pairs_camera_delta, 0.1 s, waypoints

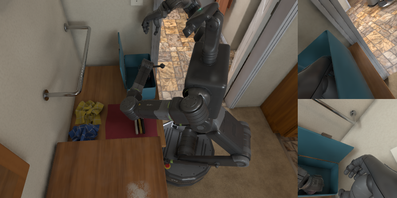R 11 -382 1117, -3 60 80, -95 -26 17, 36, tips 15 21 124, 21 72 126, 4 72 126, -13 73 121, -28 75 109. L -19 -162 1371, -4 60 80, 13 80 -59, 50, tips 15 -13 124, 21 -79 125, 4 -78 126, -12 -72 122, -28 -74 109. Base. Camera 1021, 3 -60 -80

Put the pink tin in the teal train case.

R: position x=-1 y=+1 z=-1 rotation rx=+0.3 ry=+0.2 rz=-0.2 grip=-1 thumb thumb_x=+0 thumb_y=+0 thumb_z=+0 index index_x=+0 index_y=+0 index_z=+0 middle middle_x=+0 middle_y=+0 middle_z=+0 ring ring_x=+0 ring_y=+0 ring_z=+0 little little_x=+0 little_y=+0 little_z=+0 | L: position x=+0 y=+0 z=+0 rotation rx=+0.0 ry=-0.1 rz=+0.0 grip=+4 thumb thumb_x=+0 thumb_y=+3 thumb_z=+0 index index_x=+0 index_y=-2 index_z=+0 middle middle_x=+0 middle_y=-2 middle_z=+0 ring ring_x=+0 ring_y=-3 ring_z=+0 little little_x=+0 little_y=-3 little_z=+0 | base forward=+0 left=+0 turn_left=+0.0
